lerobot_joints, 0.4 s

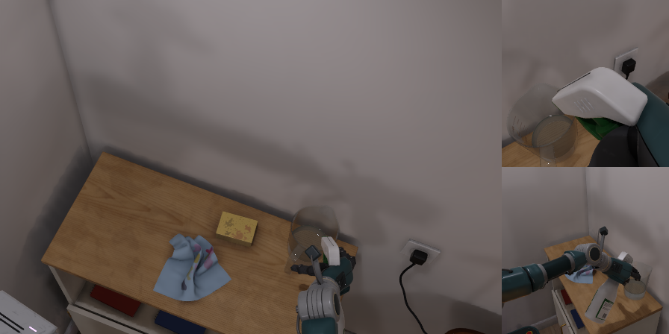R joints 83 86 -91 104 -118 41 -86, 568 -410 192, 39 47 -79, 67 -74 -11, 96, tips 15 -13 123, 24 106 124, 6 105 125, -10 40 72, -20 39 74. Torso joints 761. Camera -19 -340 1598, 47 10 -88, 35 -93 8
{"j1.pos": 82.7, "j2.pos": 86.3, "j3.pos": -91.0, "j4.pos": 103.9, "j5.pos": -118.4, "j6.pos": 41.4, "j7.pos": -86.4, "grip.pos": 100, "thumb_x.pos": 15.1, "thumb_y.pos": -12.6, "thumb_z.pos": 122.5, "index_x.pos": 23.5, "index_y.pos": 105.6, "index_z.pos": 124.3, "middle_x.pos": 6.3, "middle_y.pos": 105.0, "middle_z.pos": 125.0, "ring_x.pos": -10.0, "ring_y.pos": 40.2, "ring_z.pos": 72.5, "little_x.pos": -19.8, "little_y.pos": 38.8, "little_z.pos": 73.7, "t1.pos": 761.2}

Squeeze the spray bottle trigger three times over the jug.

{"j1.pos": 83.3, "j2.pos": 85.8, "j3.pos": -90.6, "j4.pos": 103.7, "j5.pos": -117.7, "j6.pos": 44.0, "j7.pos": -87.5, "grip.pos": 94, "thumb_x.pos": 15.0, "thumb_y.pos": -12.3, "thumb_z.pos": 123.6, "index_x.pos": 18.5, "index_y.pos": 105.6, "index_z.pos": 124.3, "middle_x.pos": 4.3, "middle_y.pos": 72.0, "middle_z.pos": 118.1, "ring_x.pos": -10.3, "ring_y.pos": 39.2, "ring_z.pos": 69.2, "little_x.pos": -21.1, "little_y.pos": 38.8, "little_z.pos": 61.3, "t1.pos": 761.5}
